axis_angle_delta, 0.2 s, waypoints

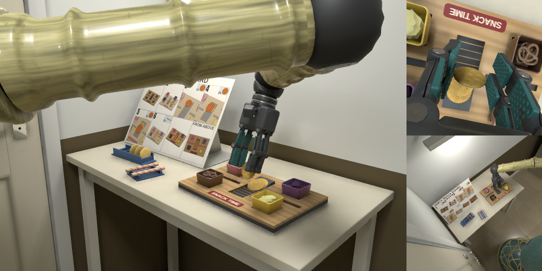R 729 -274 92, -34 8 -94, 17 99 2, 45. Base. Camera -22 -773 417, 73 63 -27, 65 -76 0

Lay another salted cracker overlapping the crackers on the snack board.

position: 0.0 -0.6 -0.2; rotation: -0.20 0.35 0.92 2.2; gripper: 4.1
base: 0.0 0.0 0.0
